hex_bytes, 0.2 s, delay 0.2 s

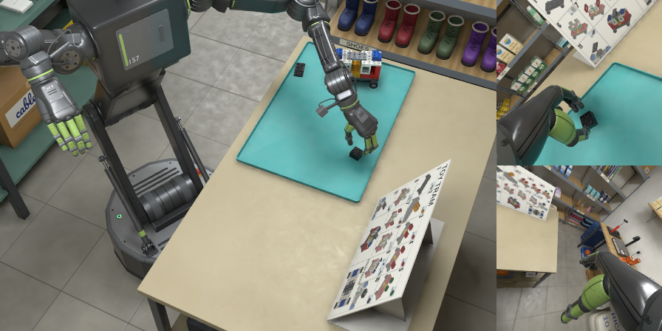R -425 1061 953, 0 100 0, 58 0 -82, 96, tips 15 -12 123, 21 106 124, 4 106 125, -13 107 122, -28 104 102. L 295 1454 1223, 0 100 1, -76 0 65, 37, tips 15 -21 124, 24 -73 125, 7 -73 125, -10 -41 66, -22 -39 60. Base. Camera 2323, -2 78 62, 100 3 0

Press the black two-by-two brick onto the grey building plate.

8008008008008008000008008008008008008008008008008008008008008008007FC8048927FC7FB7E19C6800800800800800800800800800800800800800800800800800800
